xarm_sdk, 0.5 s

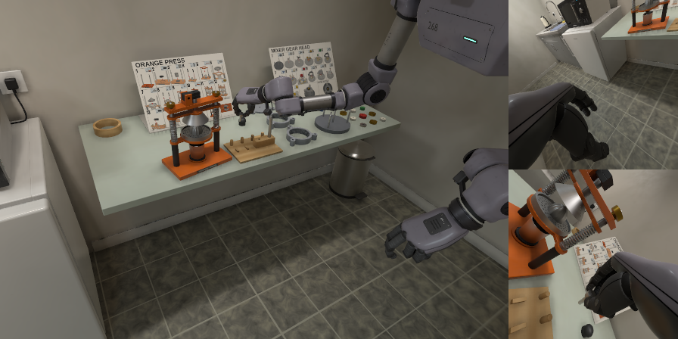R 466 -470 933, 8 -47 -88, 88 -39 29, 9, tips 14 35 124, 21 59 126, 5 59 125, -12 43 55, -28 40 51. L 200 256 947, -14 -15 -98, -99 10 12, 59, tips 15 -9 124, 24 -84 125, 5 -84 126, -11 -40 66, -27 -37 60. Base. Camera 654 650 1479, -18 -79 -58, -98 18 6
right.set_servo_cartesian([466.1, -469.5, 932.5, 162.0, 22.3, 59.1])
right.set_gripper_position(80)
right.move_thumb(14.5, 34.9, 124.3)
right.move_index(21.5, 59.0, 125.8)
right.move_middle(5.0, 58.8, 124.9)
right.move_ring(-11.8, 43.4, 55.5)
right.move_little(-27.8, 40.3, 50.9)
left.set_servo_cartesian([200.1, 256.0, 947.4, 172.8, -9.4, -94.6])
left.set_gripper_position(526)
left.move_thumb(15.1, -9.5, 124.3)
left.move_index(23.9, -83.9, 125.4)
left.move_middle(5.0, -83.9, 125.7)
left.move_ring(-11.3, -40.2, 65.9)
left.move_little(-27.0, -37.2, 59.7)
base.move(0.0, 0.0, 0.0)

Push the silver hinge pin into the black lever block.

right.set_servo_cartesian([511.6, -381.4, 978.5, 148.6, 42.2, 62.4])
right.set_gripper_position(0)
right.move_thumb(17.6, 56.0, 116.0)
right.move_index(20.5, 46.7, 121.4)
right.move_middle(5.0, 50.3, 121.0)
right.move_ring(-11.6, 42.9, 55.7)
right.move_little(-27.6, 40.5, 51.0)
left.set_servo_cartesian([200.2, 255.8, 947.5, 172.8, -9.6, -94.7])
left.move_thumb(15.0, -9.7, 124.3)
left.move_index(24.1, -84.3, 125.4)
left.move_middle(5.0, -83.8, 125.7)
left.move_ring(-11.6, -40.8, 65.2)
left.move_little(-27.1, -37.2, 59.4)
